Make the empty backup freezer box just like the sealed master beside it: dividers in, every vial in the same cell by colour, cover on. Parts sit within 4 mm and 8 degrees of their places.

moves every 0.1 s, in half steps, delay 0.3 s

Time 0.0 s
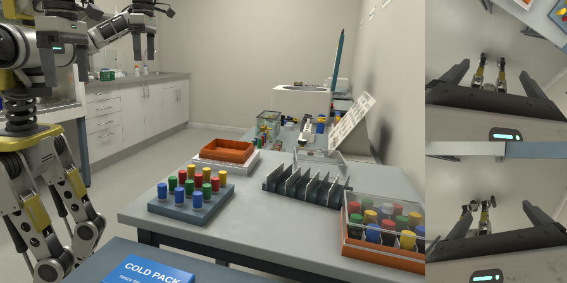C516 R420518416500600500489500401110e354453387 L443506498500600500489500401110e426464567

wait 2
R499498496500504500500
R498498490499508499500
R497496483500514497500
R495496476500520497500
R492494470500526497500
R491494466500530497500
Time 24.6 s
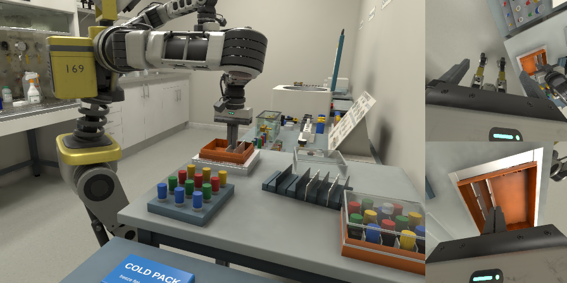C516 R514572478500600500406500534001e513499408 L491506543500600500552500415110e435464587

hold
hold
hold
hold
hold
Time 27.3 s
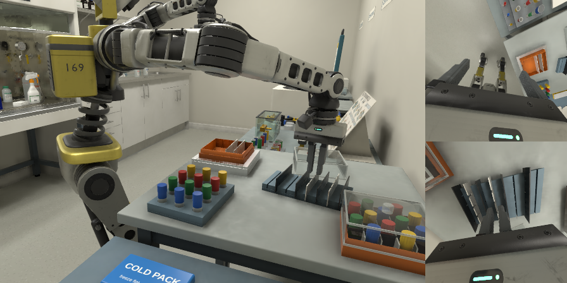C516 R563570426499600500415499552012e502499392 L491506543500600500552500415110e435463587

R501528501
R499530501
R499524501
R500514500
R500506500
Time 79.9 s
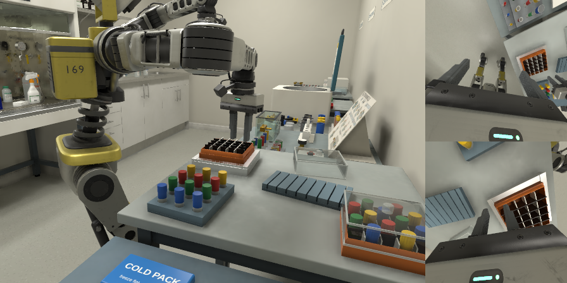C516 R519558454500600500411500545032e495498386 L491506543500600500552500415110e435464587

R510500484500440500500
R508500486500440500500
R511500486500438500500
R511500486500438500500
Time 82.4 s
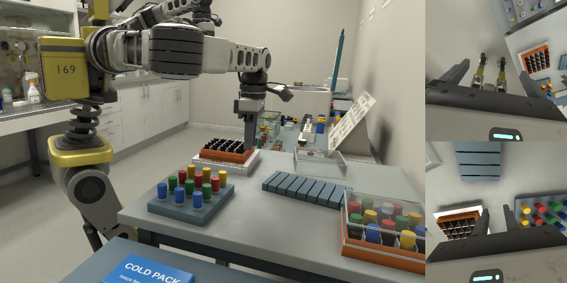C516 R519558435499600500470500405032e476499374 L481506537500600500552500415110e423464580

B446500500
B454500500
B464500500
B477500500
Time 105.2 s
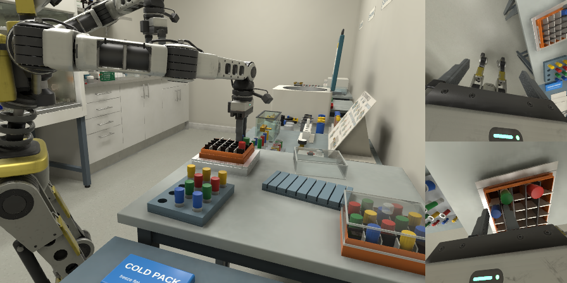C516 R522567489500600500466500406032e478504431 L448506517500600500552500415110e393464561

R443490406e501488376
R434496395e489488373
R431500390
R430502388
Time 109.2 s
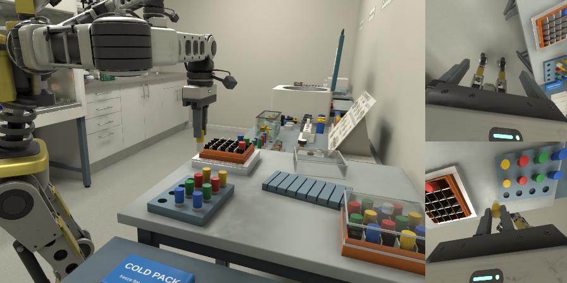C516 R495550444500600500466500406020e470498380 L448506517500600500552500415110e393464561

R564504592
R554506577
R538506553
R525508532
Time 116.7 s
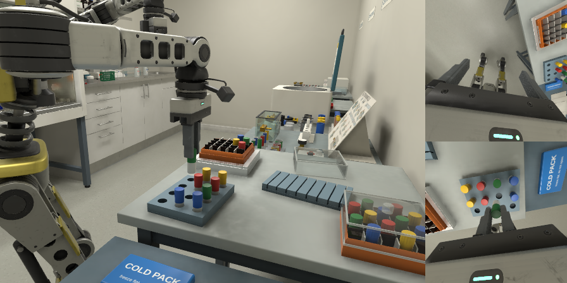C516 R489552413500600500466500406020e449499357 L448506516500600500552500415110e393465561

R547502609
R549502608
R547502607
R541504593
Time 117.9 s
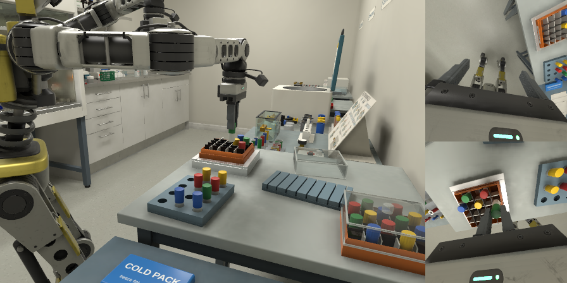C516 R513552465500600500465500406020e478499402 L448506517500600500552500415110e393465561

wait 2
R500520500
R500538500
R500540500
R500536500
R500538500
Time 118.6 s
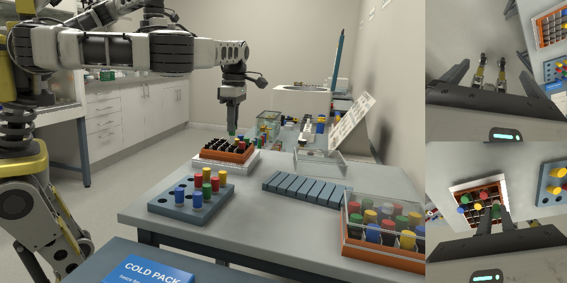C516 R513557465500600500465500406020e478501402 L448506517500600500552500415110e393465561

R500540500
R500532500e501502504
R500520500e501500504
R501508501
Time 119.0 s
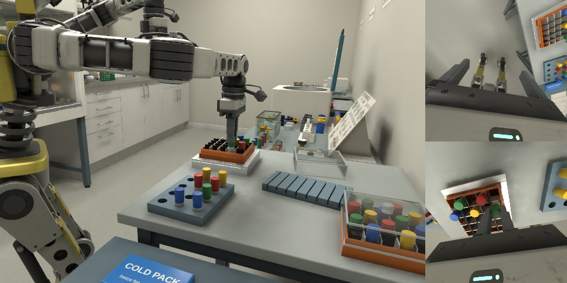C516 R513566465500600500466500406020e478504402 L448506517500600500552500415110e393465561

R500504500500500500512
hold
hold
hold
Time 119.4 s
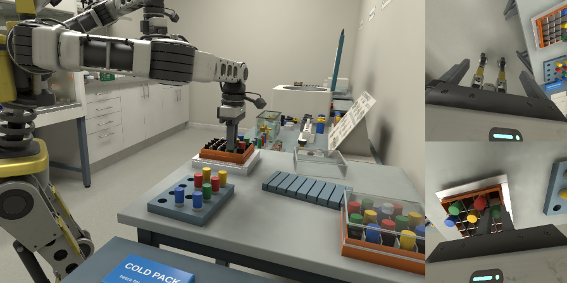C516 R513567465500600500465500406033e478504402 L448506517500600500552500415110e393464561

hold
hold
R499474496
R493450485
R476456447
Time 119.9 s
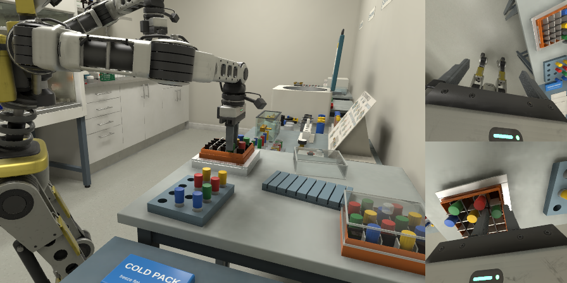C516 R513567465500600500465500406032e478504402 L448506517500600500552500415110e393464561

R459476407
R451490386
R447498382
R447506382
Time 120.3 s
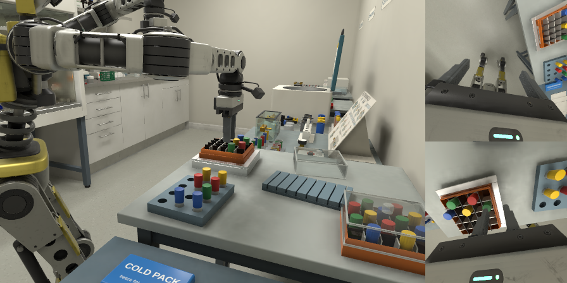C516 R508559454500600500465500406032e474501390 L448506517500600500552500415110e393465561

R448512386
R456522402
R465530421
R479530452
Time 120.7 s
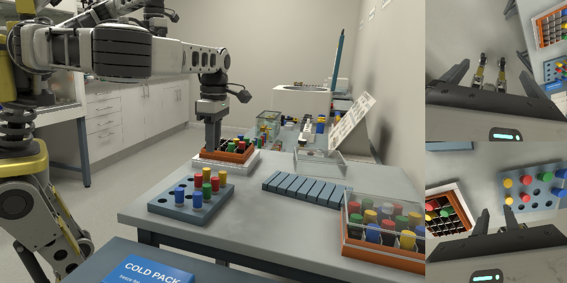C516 R496560428500600500465500406032e459500366 L448506517500600500552500415110e393465561

R491526480
R497516494
hold
hold
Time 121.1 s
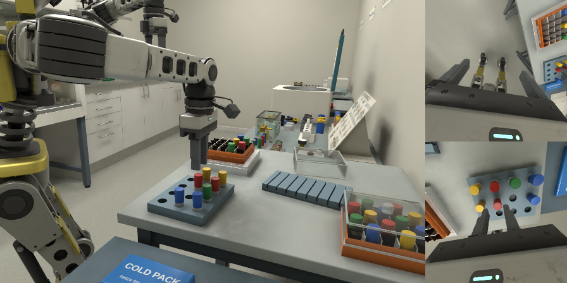C516 R491566417500600500465500406032e450500358 L448506517500600500552500415110e393464561

hold
hold
R500514500
R500528500
R500530500
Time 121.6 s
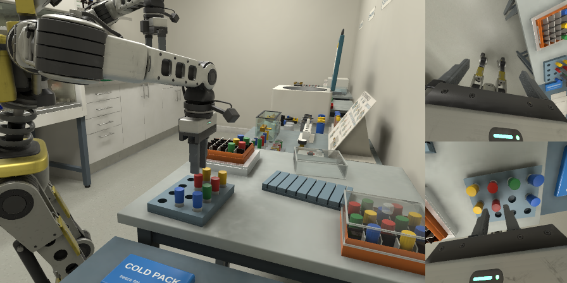C516 R491567416500600500465500406032e450500358 L448506517500600500552500415110e393464561

R500524500
R501514499
R501506499
hold
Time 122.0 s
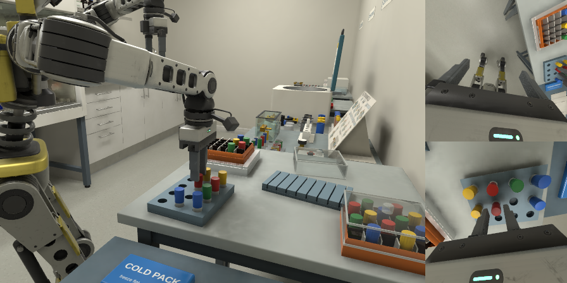C516 R491572417500600500466500406032e451501359 L448506517500600500552500415110e393464561

hold
R500500500500500500484
hold
hold
hold
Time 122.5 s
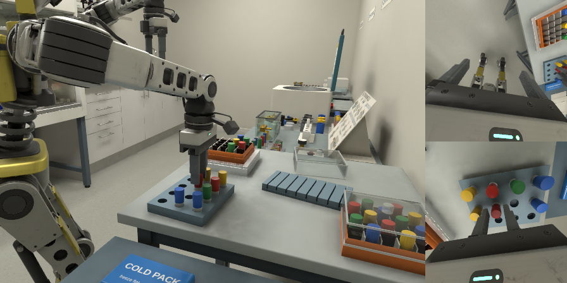C516 R491573416500600500465500406027e451501359 L448506517500600500552500415110e393464561

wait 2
R500472500
R499442501
R502412507
R506398520
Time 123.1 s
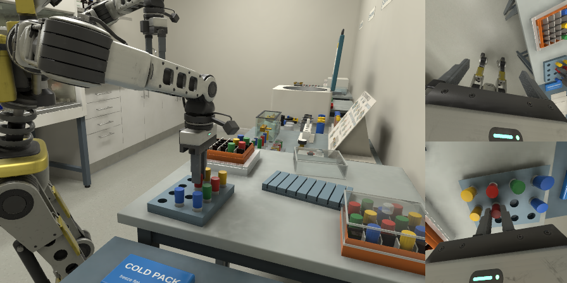C516 R491571416500600500465500406020e451501359 L448506517500600500552500415110e393464561

R518424559
R532464600e578496575 Le501500499
R539488621e585494596
R542496624
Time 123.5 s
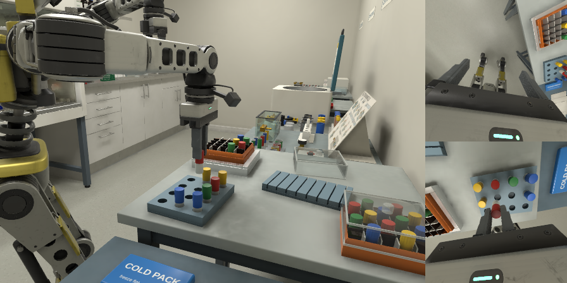C516 R492553420500600500465500406020e454499362 L448506517500600500552500415110e393464561

R538502622
R538502622
R540502622
R539504621
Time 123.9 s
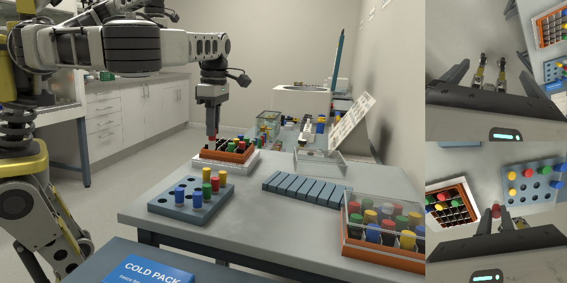C516 R501550446499600499465499406020e472499384 L448506517500600500552500415110e393464561

R535506608
R530506593
R522506563
R513508538
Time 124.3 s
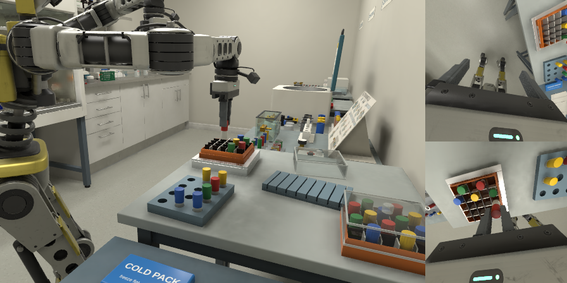C516 R510551475499600499465499406020e479499410 L448506517500600500552500415110e393464561

R509506517
hold
hold
hold
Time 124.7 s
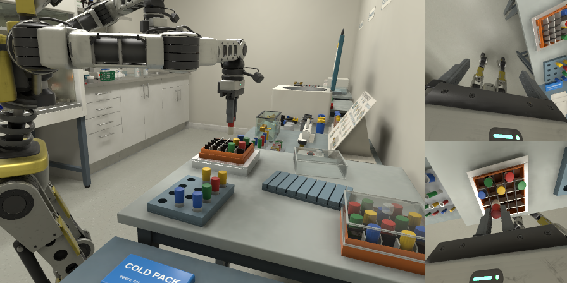C516 R514552485500600500465500406020e480499422 L448506517500600500552500415110e393464561

hold
R500520500
R499538501
R500542500
R500536500
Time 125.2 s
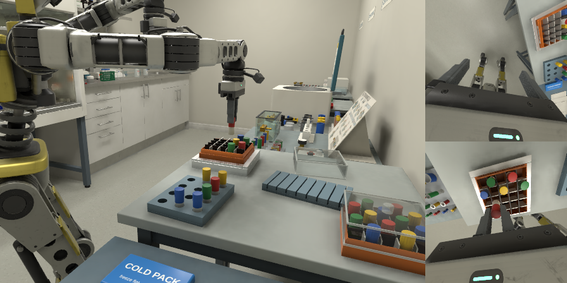C516 R514552485500600500465500406020e480500422 L448506517500600500552500415110e393464561

R500538500
R500540500
R500530500
R500520500
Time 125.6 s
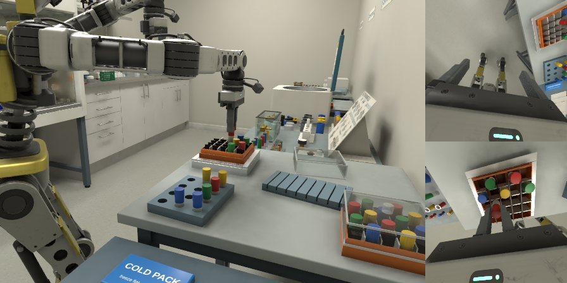C516 R514562485500600500465500406020e479504422 L448506517500600500552500415110e393464561

R500510500
R500504500500498500512
hold
R500502500500500500500
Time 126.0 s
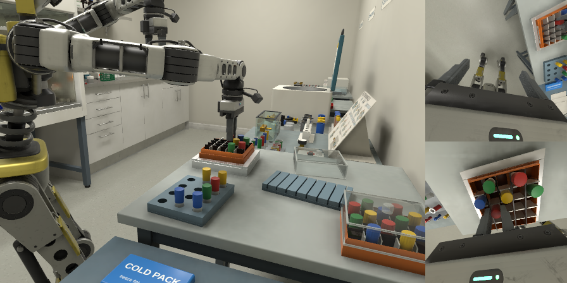C516 R514567485500600500465500406020e479507422 L448506517500600500552500415110e393464561

hold
hold
hold
R499472496
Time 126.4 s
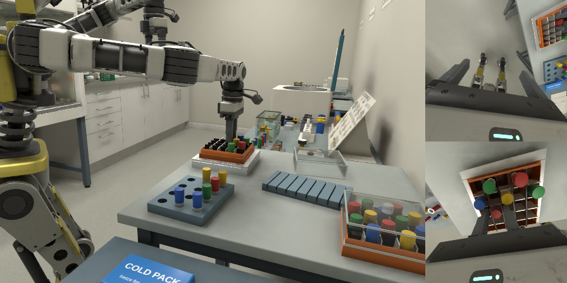C516 R514568485500600500466500406032e479507422 L448506517500600500552500415110e393464561

R495448485
R482454447
R467476407e497480394
R461490385
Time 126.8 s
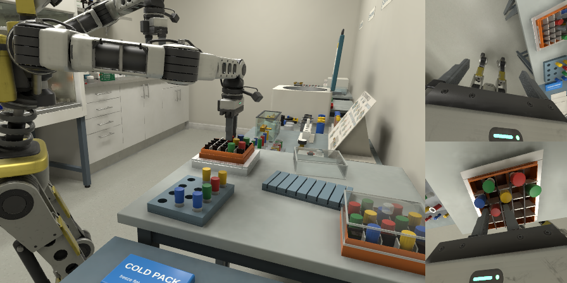C516 R514562484500600500466500406032e480504420 L448506517500600500552500415110e393464561

R458498379
R458500379
R458502379
R458500379
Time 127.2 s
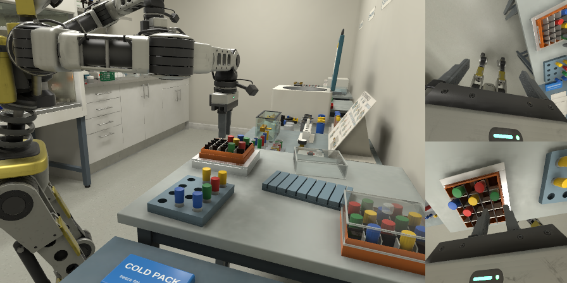C516 R505559461501600500466501406032e476501394 L448506517500600500552500415110e393465561

R457500378
R457502378
R458504379
R458506382
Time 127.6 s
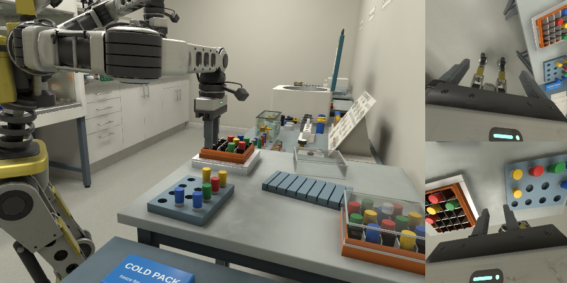C516 R494559431501600500466501406032e462501370 L448506517500600500552500415110e393465561

R460512386
R466522400
R473528421
R484528454
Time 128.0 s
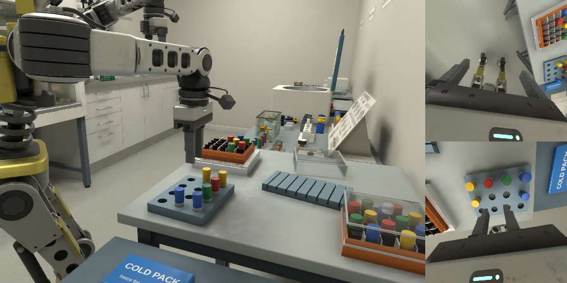C516 R486560408500600500466500406032e441499352 L448506517500600500552500415110e393465561

R494524480
R498516493
hold
hold
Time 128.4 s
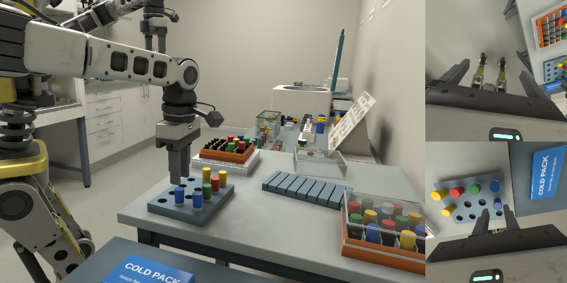C516 R482566396500600500466500406032e431497348 L448506517500600500552500415110e393465561

hold
hold
R500514500
R500526500
R500528500
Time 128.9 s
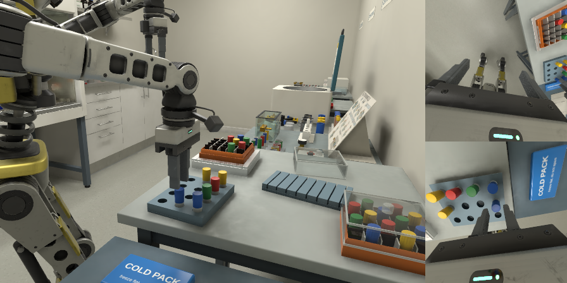C516 R482567396500600500466500406032e431497348 L448506517500600500552500415110e393465561

R500524500
R500516500
hold
hold
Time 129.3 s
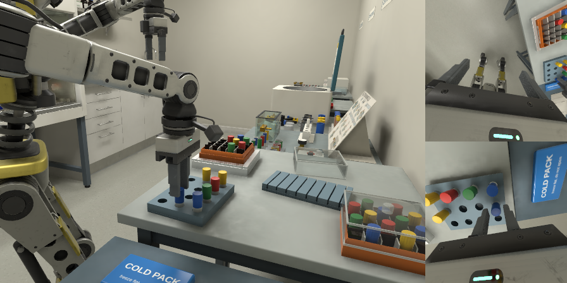C516 R482572396500600500466500406032e432497348 L448506517500600500552500415110e393465561

R500500500500500500484
hold
hold
hold
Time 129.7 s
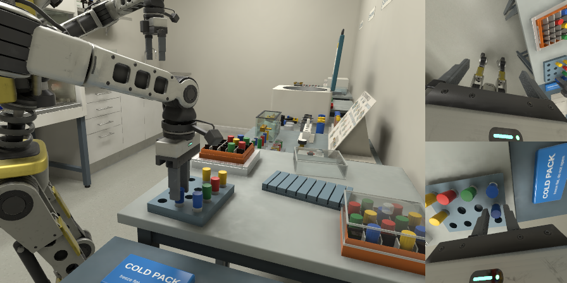C516 R482573396500600500466500406020e432497348 L448506517500600500552500415110e393465561

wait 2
R500474500
R501446501
R500416506
R503400514e500508497
R518424551
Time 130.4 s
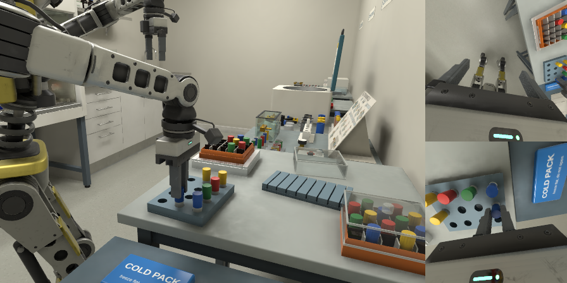C516 R482569396500600500466500406020e431497348 L448506517500600500552500415110e393465561

R531460591
R539484612
R540496617
R540500617
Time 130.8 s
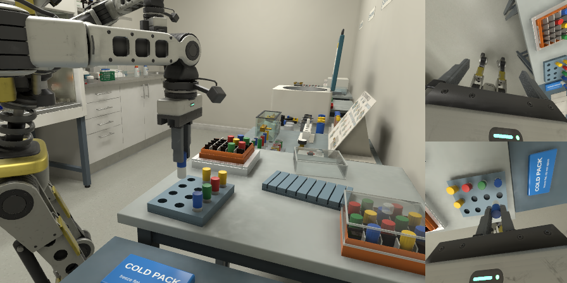C516 R485552404500600500466500406020e440498352 L448506516500600500552500415110e393464561

R540500617
R540500617e578502595
R540500617e567498601
R540500617e557498605
